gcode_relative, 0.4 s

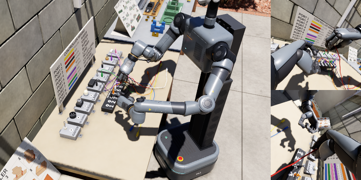R 578 -41 235, 29 -20 -94, 75 66 9, 3, tips 17 34 123, 24 53 125, 6 54 124, -14 43 57. L 594 55 193, -50 -76 -41, -78 60 -16, 10, tips 18 -28 108, 26 -65 109, 6 -44 75, -13 -40 67. Base. Camera 1090 1214 1361, -32 -67 -66, -91 41 3

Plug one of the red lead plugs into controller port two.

T1 G91 G1 X27.6 Y-19.2 Z-13.8 A7.3 B5.2 C-6.6 S0.0
T2 G91 G1 X8.1 Y32.5 Z-12.8 A13.7 B-7.7 C1.7 S10.2
